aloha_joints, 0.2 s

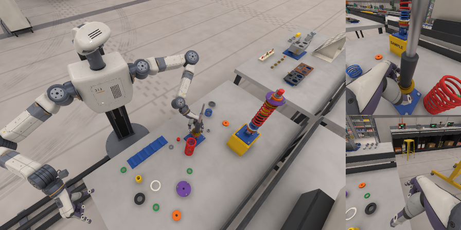R joints 54 69 -53 111 61 -50 76, 594 -272 196, 20 57 -80, 94 -34 0, 72, tips 15 -12 123, 15 106 124, 6 43 74, -10 40 66, -21 39 60. L joints 57 87 -87 132 10 -67 154, 476 394 96, 60 -24 -76, -38 -93 0, 40, tips 15 -9 125, 15 -83 125, 6 -44 74, -10 -40 66, -21 -39 59. Torso joints 597. Base. Camera 852 -33 987, -51 32 -80, 51 86 3
[0.989, 1.512, -1.526, 2.305, 0.171, -1.174, 2.692, 0.42, 0.015, -0.009, 0.125, 0.015, -0.083, 0.125, 0.006, -0.044, 0.074, -0.010, -0.040, 0.066, -0.021, -0.039, 0.059, 0.950, 1.204, -0.933, 1.940, 1.061, -0.865, 1.330, 0.75, 0.015, -0.012, 0.123, 0.015, 0.106, 0.124, 0.006, 0.043, 0.074, -0.010, 0.040, 0.066, -0.021, 0.039, 0.060, 0.597, 0.000, 0.000, 0.000]

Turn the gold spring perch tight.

[0.990, 1.397, -1.501, 2.313, 0.228, -1.461, 2.802, 0.38, 0.015, -0.011, 0.125, 0.015, -0.083, 0.125, 0.006, -0.044, 0.074, -0.010, -0.040, 0.066, -0.021, -0.039, 0.059, 0.949, 1.206, -0.933, 1.942, 1.061, -0.864, 1.331, 0.75, 0.015, -0.012, 0.123, 0.016, 0.106, 0.124, 0.006, 0.044, 0.074, -0.010, 0.040, 0.066, -0.021, 0.039, 0.060, 0.597, 0.000, 0.000, 0.000]
